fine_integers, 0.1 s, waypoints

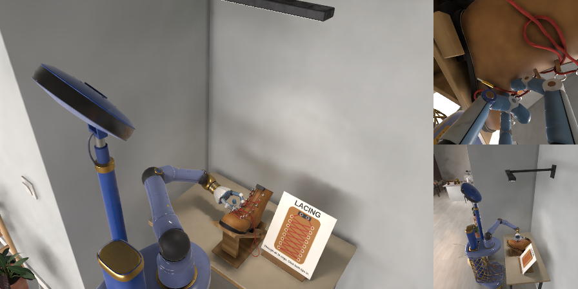R 489 6 977, -10 -97 -20, 0 -20 98, 25, tips 0 27 98, 16 9 133, -14 8 132. Base. Camera -517 -618 2174, 65 50 -57, 62 -79 2
48879,626,97666,17733,-754,-852,2480,0,2711,9772,1568,858,13263,-1425,774,13190,0,0,0

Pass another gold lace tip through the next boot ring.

48502,847,96692,17628,-782,-961,2629,0,2706,9716,1576,873,13276,-1555,842,13302,21,3,0
